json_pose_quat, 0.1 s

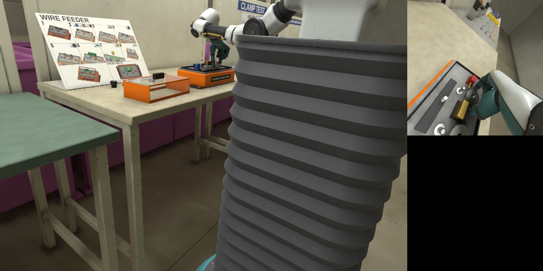R 571 -444 941, 0 0 -100, 1 -100 0, 21, tips 15 22 124, 16 70 125, 6 45 63, -10 43 56, -22 42 51. Base. Camera -158 619 1089, 55 -74 -38, -79 -61 6
{"arm": {"position": [0.571, -0.444, 0.941], "rotation": [0.002, 1.000, 0.005, -0.001], "gripper": 0.021, "thumb": [0.015, 0.022, 0.124], "index": [0.016, 0.070, 0.125], "middle": [0.006, 0.045, 0.063], "ring": [-0.010, 0.043, 0.056], "little": [-0.022, 0.042, 0.051]}, "base": [0.000, 0.000, 0.000]}

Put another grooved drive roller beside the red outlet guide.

{"arm": {"position": [0.571, -0.444, 0.940], "rotation": [0.001, 1.000, 0.005, -0.001], "gripper": 0.020, "thumb": [0.014, 0.021, 0.124], "index": [0.016, 0.071, 0.125], "middle": [0.007, 0.045, 0.063], "ring": [-0.010, 0.042, 0.056], "little": [-0.021, 0.041, 0.052]}}
